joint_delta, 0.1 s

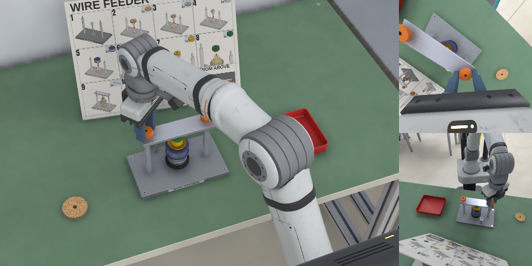R joints -4 23 82 0 75 158, 618 40 1012, 0 0 -100, -43 90 0, 30. Torso joints 371. Camera -191 506 2099, 52 -39 -76, -59 -81 2

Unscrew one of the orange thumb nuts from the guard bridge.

R500500499499501201488
